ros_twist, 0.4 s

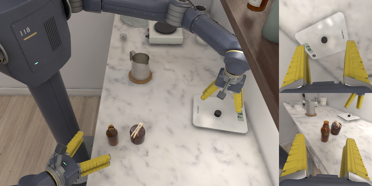R 400 -159 76, 18 95 -25, 98 -19 -1, 110. L 730 235 93, 1 0 -100, -100 -3 -1, 110. Camera 724 -433 808, -32 58 -75, 87 48 0

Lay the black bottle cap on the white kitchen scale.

right_twist: {linear: {x: 0.000, y: 0.000, z: 0.000}, angular: {x: 0.00, y: 0.00, z: 0.00}}
right_gripper: {position: 0.110}
left_twist: {linear: {x: 0.000, y: 0.000, z: 0.047}, angular: {x: 0.00, y: 0.00, z: 0.00}}
left_gripper: {position: 0.110}
